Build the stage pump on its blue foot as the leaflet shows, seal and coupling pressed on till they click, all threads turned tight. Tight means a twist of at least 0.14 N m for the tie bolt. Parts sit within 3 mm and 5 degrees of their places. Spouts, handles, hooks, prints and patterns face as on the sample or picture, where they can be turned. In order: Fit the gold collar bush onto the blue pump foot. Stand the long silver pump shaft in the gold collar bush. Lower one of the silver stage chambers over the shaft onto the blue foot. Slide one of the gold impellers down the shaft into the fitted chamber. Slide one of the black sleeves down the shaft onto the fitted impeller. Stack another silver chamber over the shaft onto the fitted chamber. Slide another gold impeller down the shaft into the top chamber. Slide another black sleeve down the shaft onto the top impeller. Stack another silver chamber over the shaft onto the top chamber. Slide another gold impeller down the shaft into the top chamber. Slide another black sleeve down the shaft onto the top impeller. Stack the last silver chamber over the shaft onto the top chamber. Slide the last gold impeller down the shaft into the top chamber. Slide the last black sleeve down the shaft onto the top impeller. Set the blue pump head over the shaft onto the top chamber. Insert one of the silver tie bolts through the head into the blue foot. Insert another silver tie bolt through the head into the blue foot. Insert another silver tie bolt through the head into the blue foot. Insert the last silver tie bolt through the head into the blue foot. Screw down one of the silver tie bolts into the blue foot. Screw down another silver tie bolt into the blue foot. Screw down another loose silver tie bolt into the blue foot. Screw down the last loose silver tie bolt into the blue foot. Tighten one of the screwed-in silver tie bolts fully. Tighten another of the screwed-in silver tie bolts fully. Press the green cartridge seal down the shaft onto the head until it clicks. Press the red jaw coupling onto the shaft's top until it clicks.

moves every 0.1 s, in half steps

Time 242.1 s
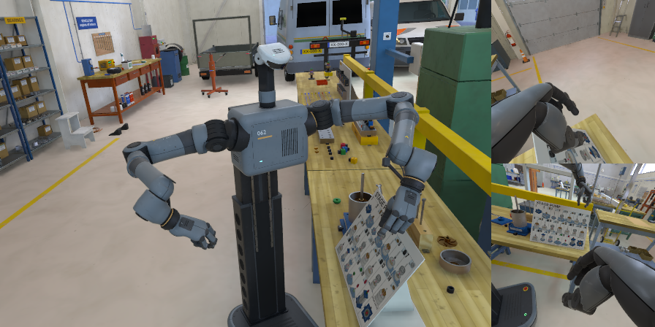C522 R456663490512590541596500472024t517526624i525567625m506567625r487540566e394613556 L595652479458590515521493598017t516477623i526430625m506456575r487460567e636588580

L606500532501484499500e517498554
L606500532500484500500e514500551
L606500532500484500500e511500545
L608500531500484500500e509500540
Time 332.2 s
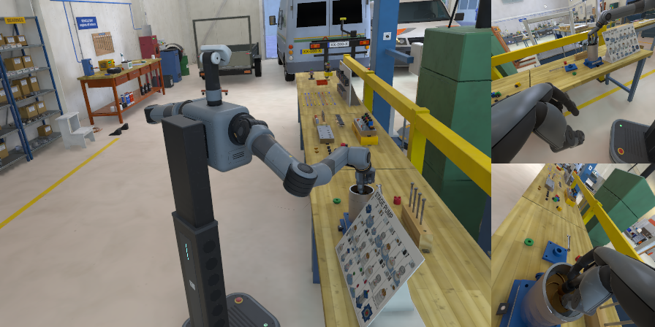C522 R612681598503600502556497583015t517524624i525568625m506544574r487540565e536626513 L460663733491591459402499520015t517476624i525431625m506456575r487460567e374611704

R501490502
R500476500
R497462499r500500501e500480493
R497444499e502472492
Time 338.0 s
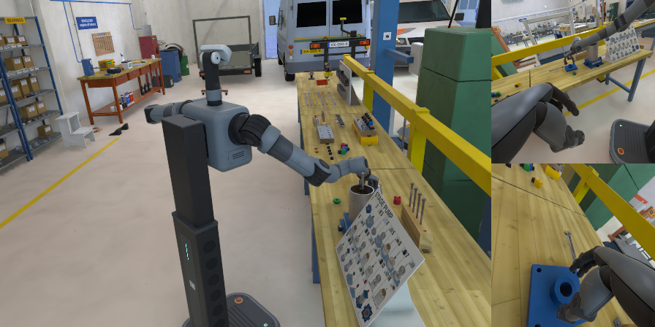C522 R635719655500600499577501563065t517506624i527588625m506587625r487540567e559648575 L460663733491591459402499520015t517476624i525431625m506456575r487460567e374611704

R498528501t500502500i500498500m500497500
R500518500t500505500i500496500m500495500
R500512500m500495500
Rt500504500i500496500m500495500
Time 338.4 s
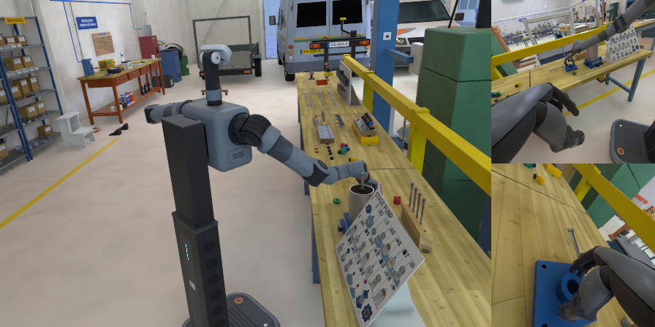C522 R635724655500600499577501563058t517510624i527584625m506583625r487540567e558649577 L460663733491591459402499520015t517476624i525431625m506456575r487460567e374611704

Rt500504500i500496500m500494500
Rt500504500i500496500m500494500
Rt500504500i500495500m500494500
Rt500504500i500495500m500499499
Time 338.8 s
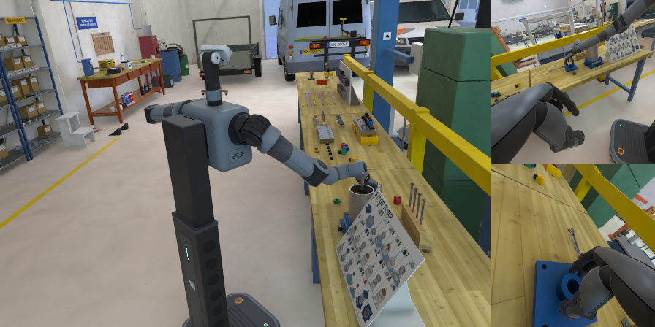C522 R635724655500600499577501563048t517514624i526579625m506578625r487540567e558649577 L460663733491591459402499520015t517476624i525431625m506456575r487460567e374611704

R499500498t500504500i500495500m500500499
Rt500499500i499494500
Rt500506499i500496499m500494499r500500499
R499496498t502521496i499489498m500486497r500500497
R499490498t503535490i499482496m500481495
R499480498t504537488i498480495m500480493r500500497
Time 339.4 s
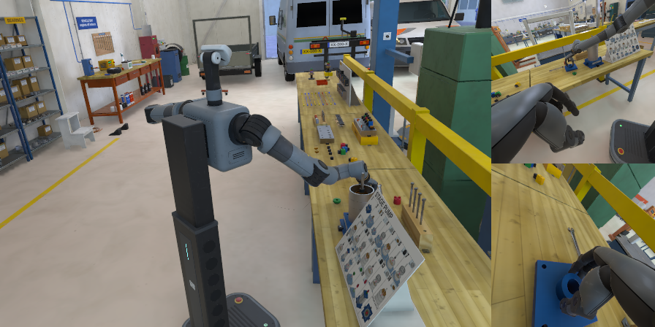C522 R635724655499600499577501563043t517517623i526577625m506578625r487540564e558649577 L460663733491591459402499520015t517476624i525431625m506456575r487460567e374611704

R499466498t504538488i498478495m500478493r500500497
R502446499r500500497e514484477
R500440504r500500497
R498444504t504539487m500480493r500500497
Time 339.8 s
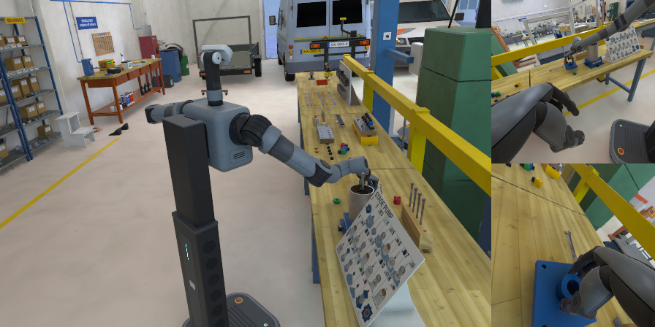C522 R635717655500600499577501563042t517517624i526575625m506576625r487540561e560647573 L460663733491591459402499520015t517476624i525431625m506456575r487460567e374611704

R497462502
Ri498480495r500501498
hold
hold
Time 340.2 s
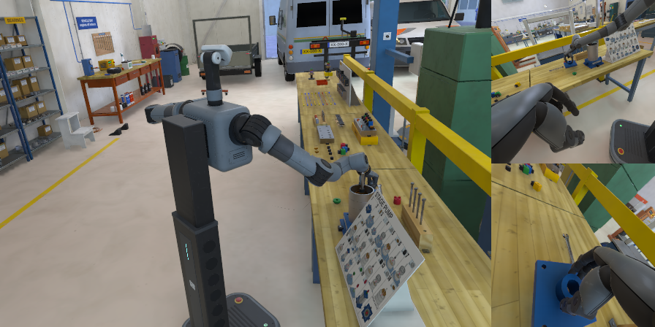C522 R635714655499600499577501563042t516517624i526575625m506576625r487541558e560646572 L460663733491591459402499520015t517476624i525431625m506456575r487460567e374611704

Rr500501498
hold
R496488500
R496486500
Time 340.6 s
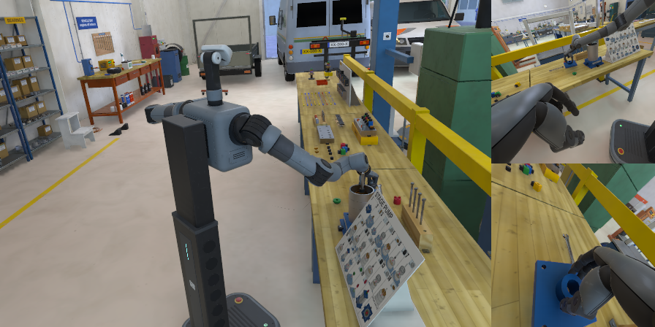C522 R635714655499600499577501563042t516517624i526575625m506576625r487542557e560646572 L460663733491591459402499520015t517476624i525431625m506456575r487460567e374611704

R496484500
R496486500
hold
hold
